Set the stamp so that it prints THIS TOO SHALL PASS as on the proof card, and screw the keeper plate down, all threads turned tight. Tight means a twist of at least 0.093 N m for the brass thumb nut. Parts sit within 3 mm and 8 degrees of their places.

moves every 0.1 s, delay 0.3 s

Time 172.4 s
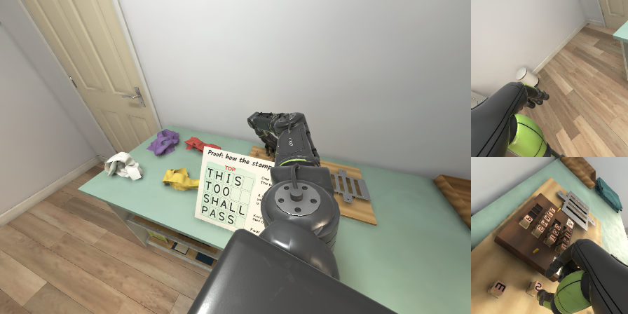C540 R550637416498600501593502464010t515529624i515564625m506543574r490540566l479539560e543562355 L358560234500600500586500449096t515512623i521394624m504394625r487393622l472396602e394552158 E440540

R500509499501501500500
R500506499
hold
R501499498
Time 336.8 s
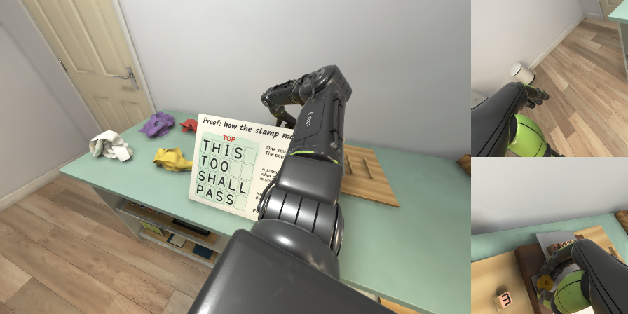C540 R560607424497600500597503524016t515531624i524562625m506563625r490540558l479540553e554531348 L357560234500600500586500449096t515512623i521394624m504394625r487393622l472396602e393552158 E440540

hold
R501498499500499500500t501509498i499495499m500497499l500500499
R501497499501498499500t500502500i500499500m500499500r500499500l500499501
R501497498501494499500t500498500i500502500m500502500
R500496499501486500500t500497500i500504500m500504500
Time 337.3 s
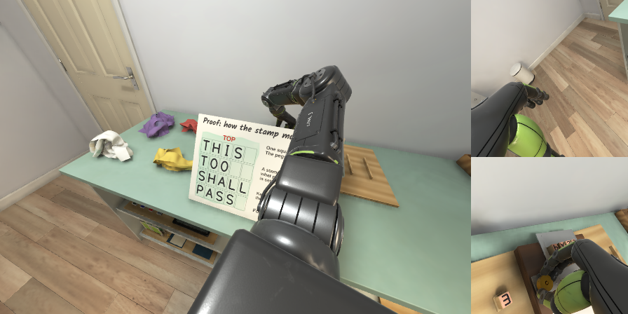C540 R560607424497600500597503525016t515531624i524562625m506563625r490542556l478541551e554531348 L357560234500600500586500449096t515512623i521394624m504394625r487393622l472396602e393552158 E440540

R500495499501478500500t500494500i500508500m500507500r500500502l501500502
R500495499500471500500t499494500i500507500r500500504l501500503e510480486
R500497498500465500500t499497500i499504500r500499504e513481484
R500498499500459500500r500500506l501498503
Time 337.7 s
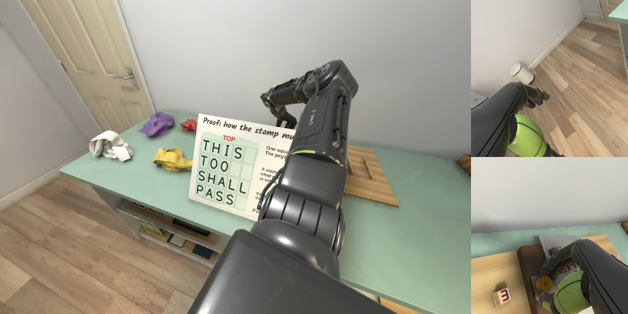C540 R560606425498600501592501539023t516527624i525565626m506565625r490541557l478540552e555528346 L357560234500600500586500449096t515512623i521394624m504394625r487393622l472396602e393552158 E440540

R500499499500457500500r500500504l501498503
R501499499500460500500r500501503
R500499499500464500500r500500502l500500502
R500500499500469500500
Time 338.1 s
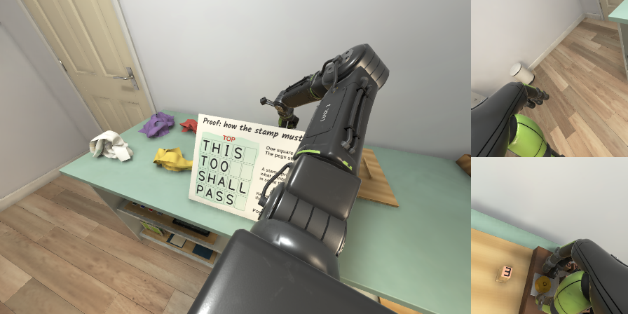C540 R560605425499600500557500582032t515523624i524570626m506570625r490540563l479539556e561520340 L357560234500600500586500449096t515512623i521394624m504394625r487393622l472396602e393552158 E440540

R500501499500475500500
R500501499500481500500l500501501
R499501499500487500500
R499500499500493500500
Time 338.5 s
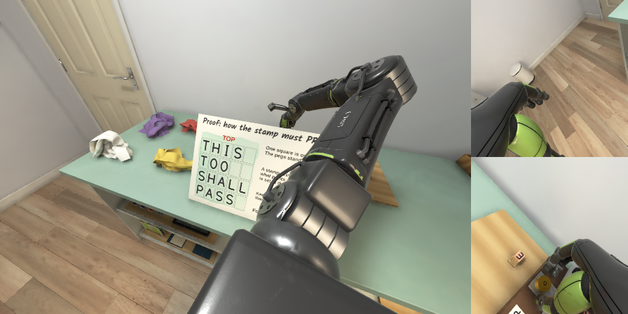C540 R560606425498600500505500600032t515523624i524570626m506570625r490540565l479538558e574526332 L357560234500600500586500449096t515512623i521394624m504394625r487393622l472396602e393552158 E440540

hold
hold
Rt500501500i500498500m500499500
R500498499500501500500t500505500i500494500m500495500
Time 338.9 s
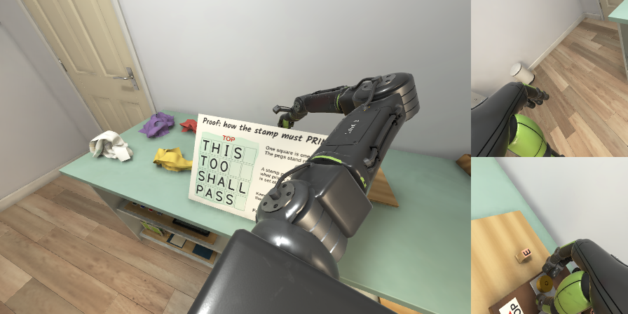C540 R560606425498600500493499600032t515523624i524570626m506570625r490540566l479539559e577530331 L357560234500600500586500449096t515512623i521394624m504394625r487393622l472396602e393552158 E440540

R500498499500502500500
R500498499500504500500t500505500i500494500m500495500
R500498499500507500500t500504500i500494500m500495500
R500499499500511500500t500504500i500494500m500495500
R499499499500515499500t500499500i500499499m500495500
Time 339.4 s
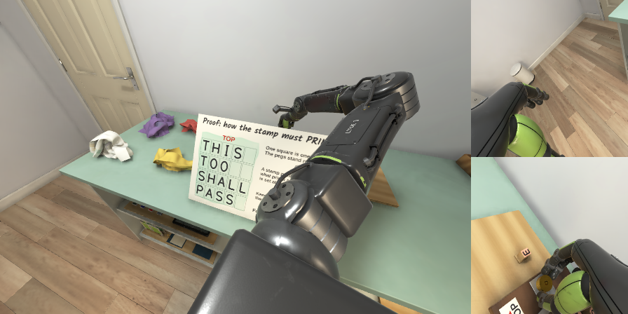C540 R560606424498600500495500600023t515528624i524565626m506566625r490540566l479539559e577530331 L357560234500600500586500449096t515512623i521394624m504394625r487393622l472396602e393552158 E440540

R499499499500524499500t501502500i499496499m500499500
R500499499500533500500t502509497i499493498m500497498r500500499l500500499
R500498499500540501500t502516495i498490497m499495497r500500497l500500497
R500498499501545500500t502519494i498489496m499493496l501500497
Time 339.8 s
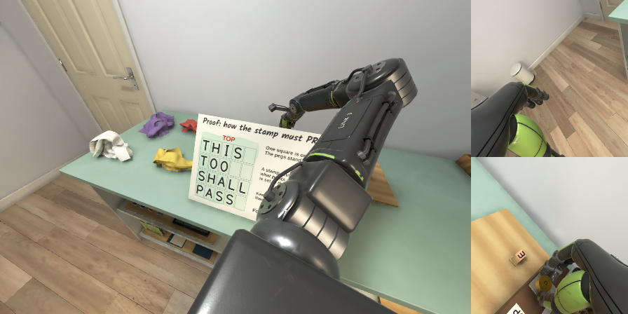C540 R560606425498600500515500599019t514528625i524563626m507562626r490540566l479539559e573525333 L357560234500600500586500449096t515512623i521394624m504394625r487393622l472396602e393552158 E440540

R500498500501544500500r500500497
R500497500500539500500r500500497l501501498
R501497499500531500500t504518495m500494498l500500498
R501497499501524500500r500500497l500500498
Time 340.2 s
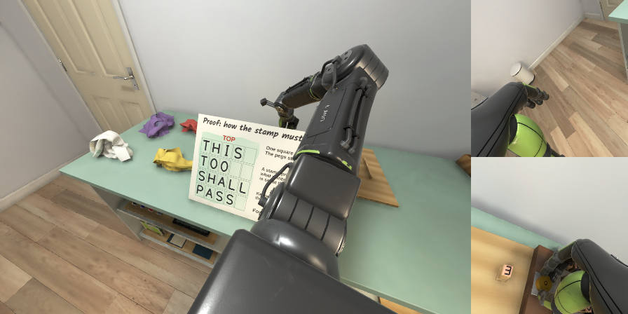C540 R560607424498600501575501566016t513530624i524561626m506561624r490540563l479539556e559522342 L357560234500600500586500449096t515512623i521394624m504394625r487393622l472396602e393552158 E440540

R501497499501515501500r500500497l500500498
R501498499500506501500
Rt503517495i499491497m500495498r500501498l500501498
R500497499500500500500t503515496i499492498m500496499
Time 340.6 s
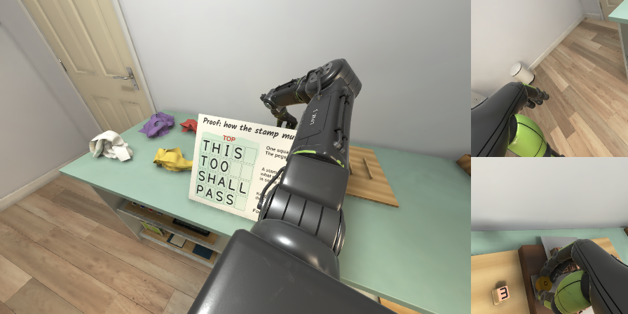C540 R560607424499600501593501536016t514530624i524561625m506560625r491540560l479540554e556527346 L357560234500600500586500449096t515512623i521394624m504394625r487393622l472396602e393552158 E440540

Rt503517495i498491497m500495498
Rt503514496i498492498m500496498r499501499
R501498499500499500500t501507498i499496499m500498499
R501497499500497500500t500499500i501500500m500501500r500499500
R500497499500490500500t500498500i501502500m500502500r501499501
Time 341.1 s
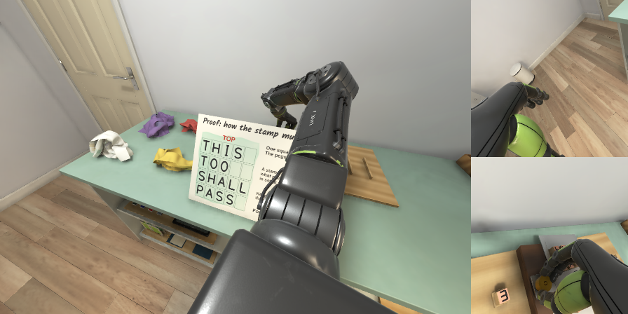C540 R560606424498600500594502534016t514530624i524561626m506561625r491541557l479541552e555529346 L357560234500600500586500449096t515512623i521394624m504394625r487393622l472396602e393552158 E440540

R500496499500482500500t500496500i500504500m500505500
R500496499500472500500t500494499i500510499m500508500r500500502l500499502
R499497499500463500500t501495500i499508500r499500504l500499503
R499498499500458500500t501498500i499504499r499499504
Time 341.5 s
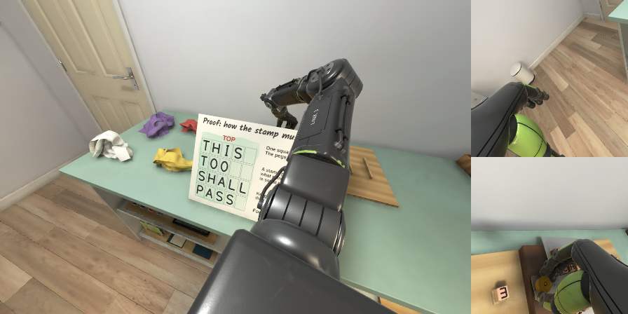C540 R560606424498600500590501544020t514527625i525563626m506562625r491540557l479541552e556527345 L357560234500600500586500449096t515512623i521394624m504394625r487393622l472396602e393552158 E440540

R500499499500458501500i499500500m500502500r500500506l501499505
R500499499500461501500r500500504
R500500499501465500500t500501500r500501503l500500504
R500501499501469500500
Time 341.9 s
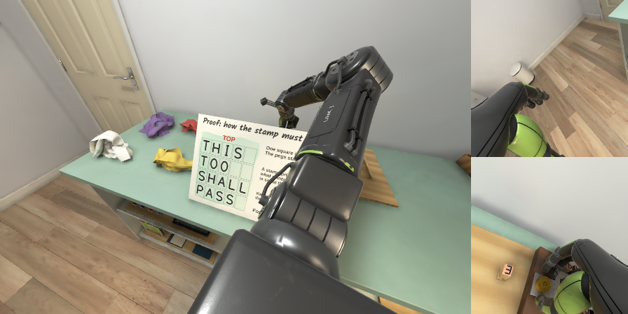C540 R560605425498600500552501585033t515522624i524570625m506569625r490540562l478540555e563521339 L357560234500600500586500449096t515512623i521394624m504394625r487393622l472396602e393552158 E440540

R499501499500476500500r500500501l500500501
R499501499500483500500
R500500499500491500500
hold
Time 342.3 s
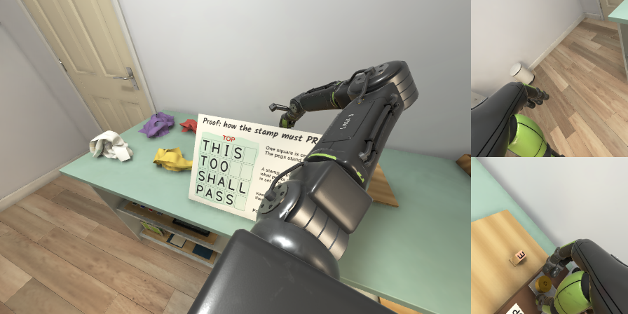C540 R560606425497600500505500600032t515523624i523570625m506570625r490540565l478539559e574526333 L357560234500600500586500449096t515512623i521394624m504394625r487393622l472396602e393552158 E440540

hold
R499498499500500499500
hold
hold
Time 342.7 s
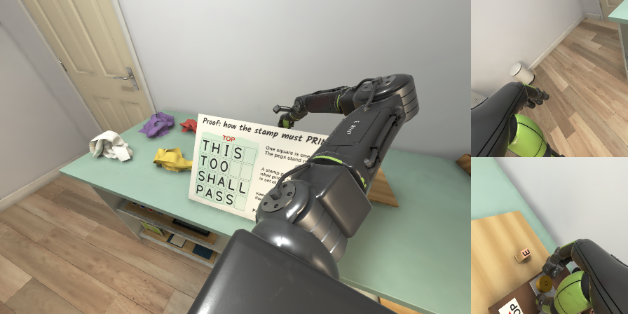C540 R560606425497600500493500600032t515523624i523570625m506570625r490540566l479539559e577531331 L357560234500600500586500449096t515512623i521394624m504394625r487393622l472396602e393552158 E440540

Rt500505500i500495500m500496500
R500499499500501500500
R500499499500503500500i500495500m500496500
R500498499500505500500t500504500i500495500m500496500
R500498499500508500500t500504500i500495500m500496500
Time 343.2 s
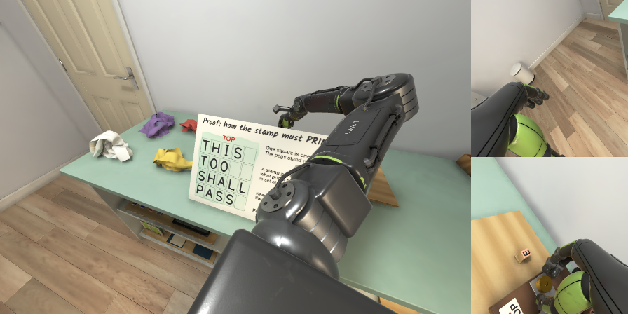C540 R560606425498600500493500600027t515526624i524568626m506568625r490540566l479539559e577531332 L357560234500600500586500449096t515512623i521394624m504394625r487393622l472396602e393552158 E440540

R500498499500513500500t500504500i500494500m500496500
R500498499500519500500t500499500i500500499m500496501
R500498499500528500500t501502499i500497499m500499500
R500499499500536500500t501509497i499494498m500498498r500500499l500500499
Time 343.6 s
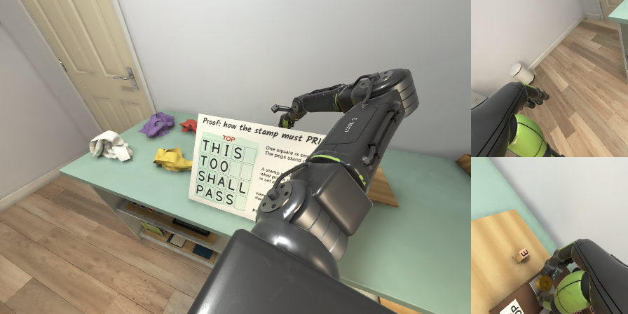C540 R560606425498600500501500600020t515529625i524563626m506564625r490540566l479539559e576528332 L357560234500600500586500449096t515512623i521394624m504394625r487393622l472396602e393552158 E440540

R499498499500542500500t502516496i498491498m500496497r500500497l501500497
R500498500500545500500t502519495i498489497m500493497
R501498500501541500500t503517495r500500497l501501497
R501498499501536500500r500500497l501500497
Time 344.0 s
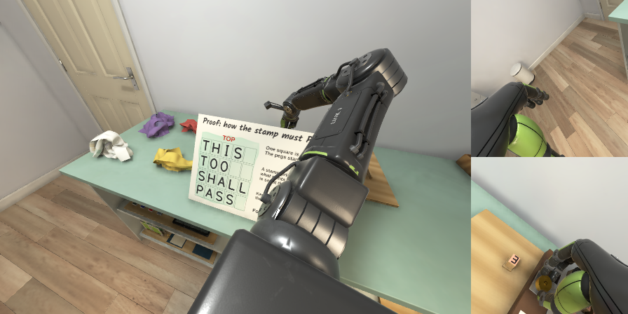C540 R560606424498600500541501591018t515529624i524563626m506562625r490540566l479539559e566521336 L357560234500600500586500449096t515512623i521394624m504394625r487393622l472396602e393552158 E440540

R501498499500529500500l500500498
R501498499500521500500r500500497l500500498
R501498499500511500500
Rm500495498r500501497l500501498
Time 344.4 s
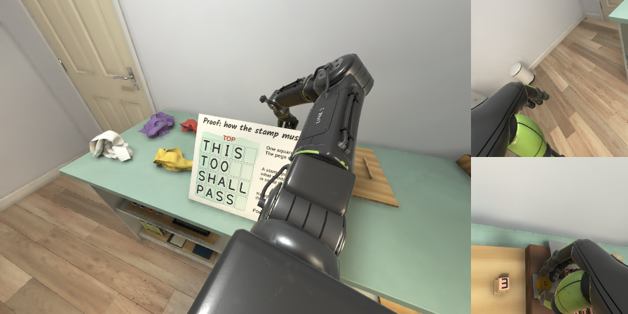C540 R560606425498600501586501551016t514530624i525561626m506561625r490540562l479539555e558526344 L358560234500600500586500449096t515512623i521394624m504394625r487393622l472396602e393552158 E440540

hold
R501498499500500501500
Rt504518495r499501499l500501499
Rt503514496i498493498m500496498
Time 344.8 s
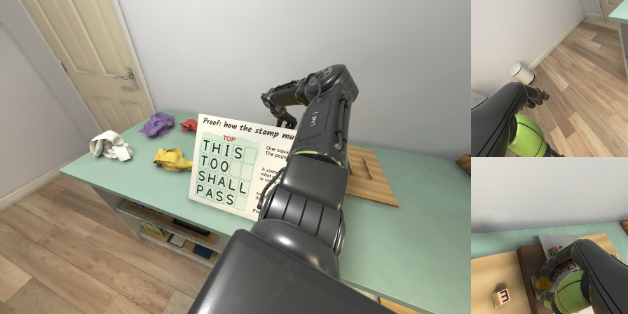C540 R560606425498600500594501533016t514530624i525561626m506561625r490540559l479540553e556530347 L358560234500600500586500449096t515512623i521394624m504394625r487393622l472396602e393552158 E440540

R501498499500498500500t501505499i499498499m500499499r500500499
R501497499500494500500t500499500i500501500m500501500r501499501l500499501
R501496500500486500500t500497500i500503500m500503500
R500496500501478500500t499495500i500505500m500505500
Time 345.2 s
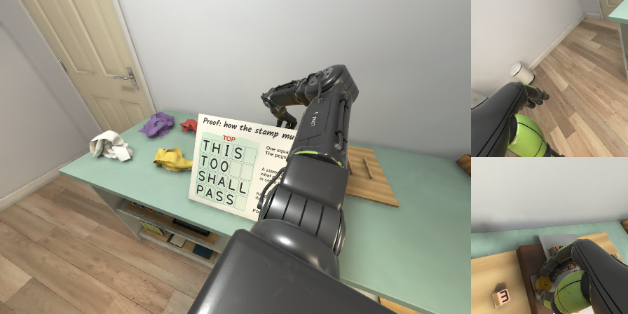C540 R560606425498600500594502533016t514530624i524561626m507561625r490541557l478541552e557530346 L357560234500600500586500449096t515512623i521394624m504394625r487393622l472396602e393552158 E440540

R499496499501468501500t500494499i500509499m500508500r500500502l501499503
R499497498500460501500i500506500r499501504l501499504
R500498498500458500500t501499500r499500504l500500503
R500499499500460500500i499501500l500500502
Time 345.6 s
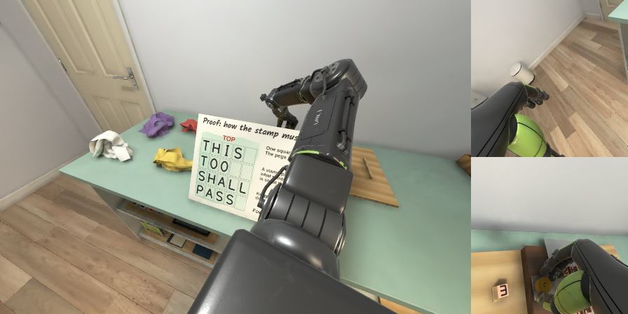C540 R560606425498600500582501557025t514525625i524566626m507565625r491540558l478540553e561524342 L357560234500600500586500449096t515512623i521394624m504394625r487393622l472396602e393552158 E440540

R500500499501462500500i499500500m500500501r500500502l500500502
R500501499501466500500r500500502
R500501499500472500500r500500502l500500502
R499501499500479500500r500500502l500500502
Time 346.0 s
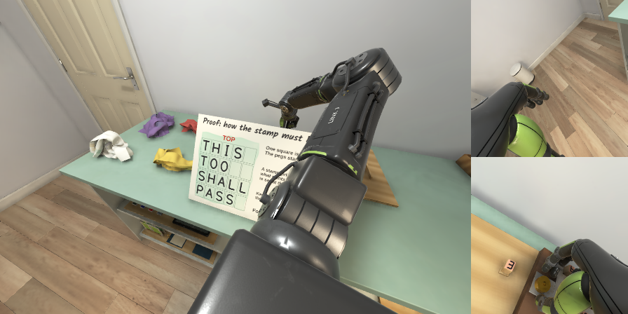C540 R560605425498600500541501591033t515523624i524570626m507570625r490540562l478539556e567522336 L357560234500600500586500449096t515512623i521394624m504394625r487393622l472396602e393552158 E440540

R499500499500486500500r500500502
R500499499500493500500
hold
hold
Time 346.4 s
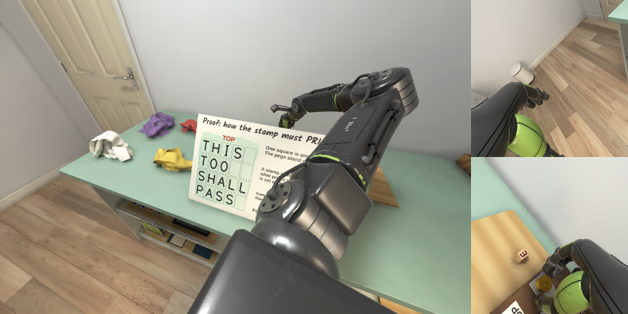C540 R560606425497600500499500600032t515523624i524571626m507570626r490540565l478539559e576529332 L357560234500600500586500449096t515512623i521394624m504394625r487393622l472396602e393552158 E440540

Rt500505500i500495500m500494500
R499498499500502500500i500494500
R498498499500503500500t500505500i500494500m500494500
R499499499500504500500t500505500i500494500m500494500
